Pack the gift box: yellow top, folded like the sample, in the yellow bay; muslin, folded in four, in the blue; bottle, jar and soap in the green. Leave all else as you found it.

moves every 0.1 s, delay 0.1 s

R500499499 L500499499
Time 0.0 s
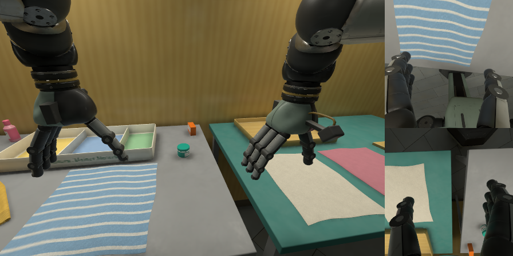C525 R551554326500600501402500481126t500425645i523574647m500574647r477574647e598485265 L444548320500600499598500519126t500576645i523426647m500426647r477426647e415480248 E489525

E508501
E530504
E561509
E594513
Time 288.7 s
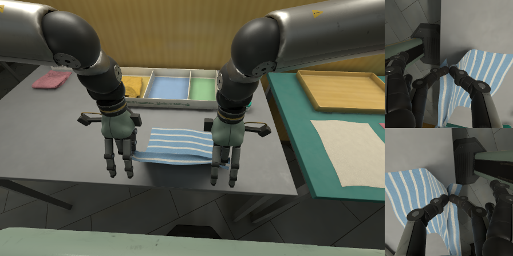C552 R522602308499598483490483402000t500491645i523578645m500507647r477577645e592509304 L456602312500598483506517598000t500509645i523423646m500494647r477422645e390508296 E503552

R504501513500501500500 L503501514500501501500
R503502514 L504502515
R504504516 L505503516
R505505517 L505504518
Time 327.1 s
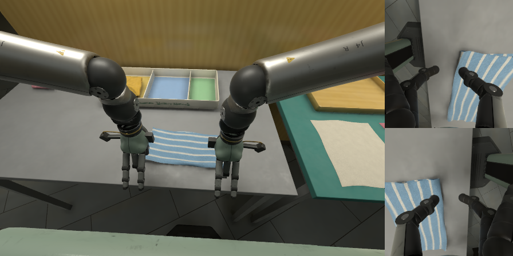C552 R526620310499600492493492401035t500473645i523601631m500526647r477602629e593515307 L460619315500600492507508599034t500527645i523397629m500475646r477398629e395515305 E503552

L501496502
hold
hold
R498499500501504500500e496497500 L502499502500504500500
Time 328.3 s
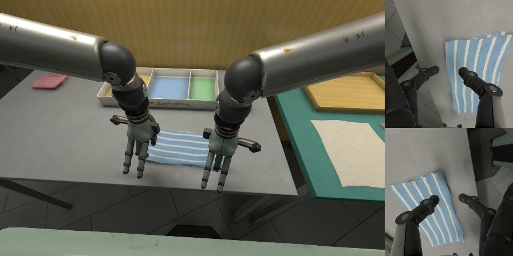C552 R521617312499600497466497406035t500473645i523601631m500526647r477602629e588514308 L465617322500600491534508594034t500527645i523397629m500475646r477398629e402513308 E503552

R491499502501514500500 L509499511500514499500
R491499502502515499500 L510499512500515499500
R491499501502516499500 L510499512500516499500
R490499501502516500500 L511499512499516498500
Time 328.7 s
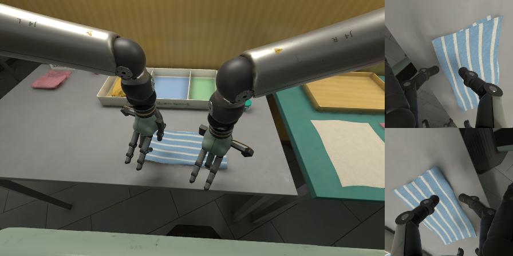C552 R517617314500600500446500416035t500473645i523601631m500526647r477602629e584515310 L469617328499600491554508584034t500527645i523397629m500475646r477398629e407512310 E503552

R490499501502516500500 L511499513499516498500
R489500501503517499500e486499504 L512499513500517499500
R488500502503518500500e486500504 L513500512500518499500
R487501503502518501500e487503504 L514502511500518498500
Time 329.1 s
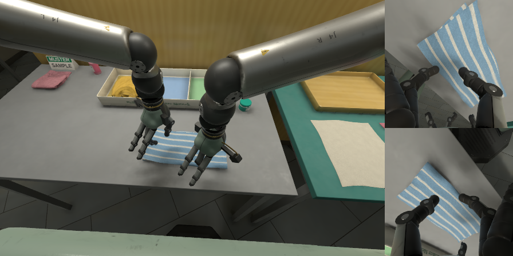C552 R512617315500600504426503433035t500473645i523601631m500526647r477602629e578515311 L474617334499599490574507567034t500527645i523397629m500475646r477398629e414512313 E503552

R488503503502518501500 L515503509499517498500
R487505503502517501500 L516504509499517498500e521499506
R487505504503517502500 L516504509500517498500
R487504503503517502500 L515504508500517498500
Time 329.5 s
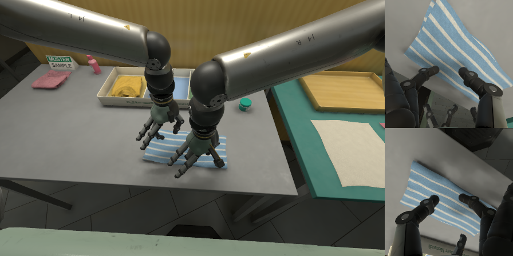C552 R507619317500600506411503455035t500473645i523601631m500526647r477602629e573517313 L481619338500599488589506545034t500527645i523397629m500475646r477398629e423511316 E503552

R488503503502516501500 L514504507500516498500
R488504503502515501500 L514503507500515498500
R489504502502514502500 L513503506499514498500
R490503502502513502500 L512503506499513499500
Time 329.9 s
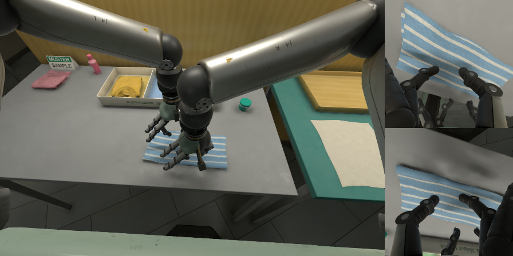C552 R501621319500600510403502478035t500473645i523601631m500526647r477602629e568520315 L487621342500599488597503522034t500527645i523397629m500475646r477398629e430512317 E503552

R491503502502512501500 L512503506500512499500
R491503502502511501500 L511503505500511498500
R491502501501511501500e489501501 L510502504500511498500
R492502501501510501500e489495499 L509502504500510499500
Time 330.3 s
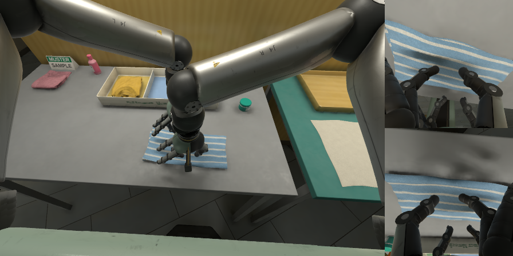C552 R497623320500599512400500496035t500473645i523601631m500526647r477602629e563522316 L491623345500599487600501505034t500527645i523397629m500475646r477398629e436513318 E503552

R493502502501509501500e487491497 L509502504500509499500
R493502501501509501500e488495498 L509502504500509499500
R493501501502508501500 L508502504500508499500
R497501500501505500500 L504501502500505499500
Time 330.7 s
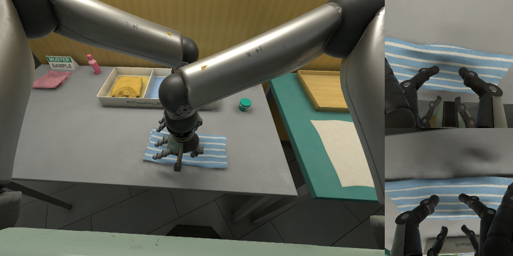C552 R494624321500599514401499510035t500473645i523601631m500526647r477602629e558519315 L495624347499599486600499490034t500527645i523397629m500475646r477398629e441514319 E503552

hold
hold
hold
R500503499 L501502498
